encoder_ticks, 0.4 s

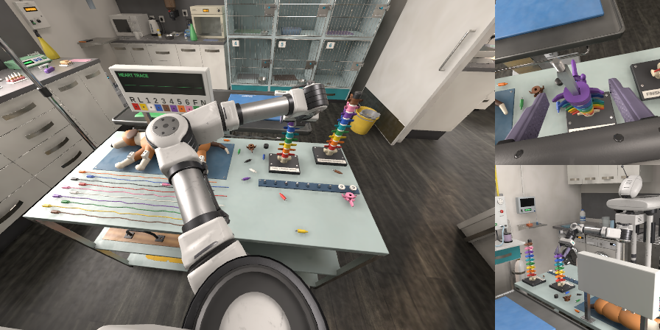R joints -40 103 82 108 118 79 -74, 847 -117 252, 71 2 -71, 4 -100 0, 81. Torso joints 635. Base. Camera 250 8 607, 69 7 -72, 10 -100 0
1588,3215,2979,3278,3393,2951,1206,81,635,0,0,2048

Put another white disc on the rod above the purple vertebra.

1577,3229,2958,3301,3374,2969,1199,81,635,0,0,2048
